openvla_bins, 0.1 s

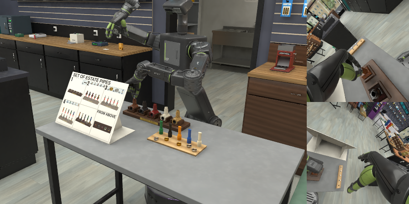R -207 -393 1679, -1 94 34, -83 18 -52, 96, tips 15 -12 123, 21 106 124, 4 106 125, -13 107 122, -28 104 102. L -113 -38 1682, -1 93 35, 69 27 -67, 0, tips 15 -36 124, 16 -56 125, 6 -44 69, -10 -41 60, -21 -40 55. Base. Camera 642, 1 -94 -34

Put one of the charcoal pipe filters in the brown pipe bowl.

128 128 128 128 128 128 255 128 128 128 128 128 128 128 128 128 128 128 128 128 128 128 128 128 128 128 128 128 0 128 128 128 128 128 128 128 128 128 128 128 128 128 128 128 128 128 128
